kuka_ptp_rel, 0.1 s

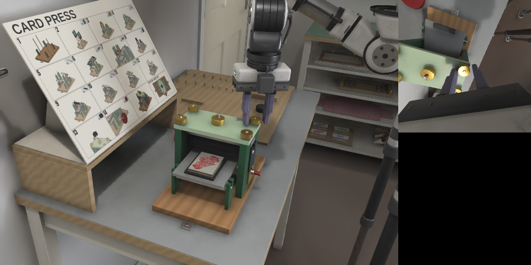R joints 5 114 -86 112 -66 85 167, 498 358 184, 0 0 -100, -87 -49 0, 35. Torso joints 618. Base. Camera 357 1095 550, 30 -82 -48, -93 -37 4

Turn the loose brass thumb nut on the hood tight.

PTP_REL {A1 -0.09, A2 -0.80, A3 0.50, A4 -0.01, A5 -0.58, A6 0.74, A7 -5.37}
